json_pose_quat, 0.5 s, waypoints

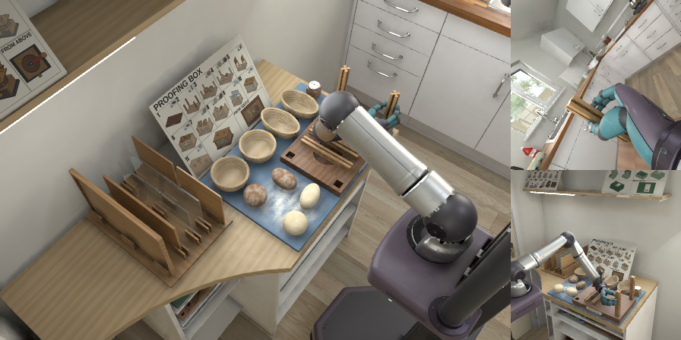R 409 -382 147, 3 -100 1, -100 -3 0, 22, tips 14 28 124, 24 65 125, 6 65 125, -10 43 56, -22 42 51. Base. Camera 37 675 1283, 39 -42 -82, -74 -67 -1
{"arm": {"position": [0.409, -0.382, 0.147], "rotation": [0.494, 0.504, -0.491, 0.511], "gripper": 0.022, "thumb": [0.014, 0.028, 0.124], "index": [0.024, 0.065, 0.125], "middle": [0.006, 0.065, 0.125], "ring": [-0.010, 0.043, 0.056], "little": [-0.022, 0.042, 0.051]}, "base": [0.000, 0.000, 0.000]}

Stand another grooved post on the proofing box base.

{"arm": {"position": [0.409, -0.379, 0.148], "gripper": 0.030, "thumb": [0.015, 0.024, 0.124], "index": [0.024, 0.069, 0.125], "middle": [0.006, 0.069, 0.125], "ring": [-0.010, 0.041, 0.062], "little": [-0.022, 0.040, 0.056]}}
